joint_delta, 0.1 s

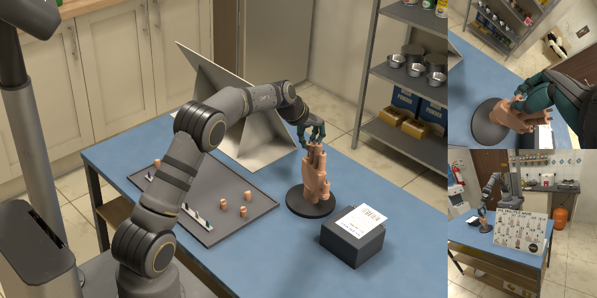R joints -13 38 0 72 -28 40 47, 646 93 180, 1 1 -100, 96 -30 1, 10, tips 12 26 105, 20 48 106, 5 50 105. Torso joints 575. Base. Camera -356 -737 1111, 52 61 -59, 76 -65 0

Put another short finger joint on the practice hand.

R494515489519490468519490t501507498i499496499m500496499 B500500500
